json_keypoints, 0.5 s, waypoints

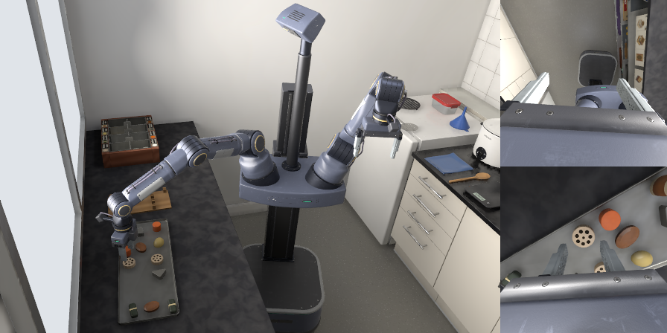R 492 -630 73, 0 0 -100, -99 16 0, 52. L 428 208 517, 0 0 -100, 0 -100 0, 110. Base. Camera 1637 -205 1248, -83 1 -56, -2 100 5
{"right": {"points": [492.4, -630.0, 192.8, 527.6, -635.3, 72.7, 456.5, -624.1, 72.9]}, "left": {"points": [428.3, 208.0, 637.1, 428.0, 143.1, 517.1, 428.0, 273.1, 517.2]}, "base": [0.0, 0.0, 0.000]}

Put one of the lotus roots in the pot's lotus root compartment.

{"right": {"points": [492.5, -629.1, 140.2, 527.8, -634.4, 20.1, 456.7, -623.1, 20.3]}, "left": {"points": [428.3, 207.9, 637.0, 428.1, 143.0, 517.0, 428.1, 273.0, 517.1]}, "base": [0.0, 0.1, 0.000]}
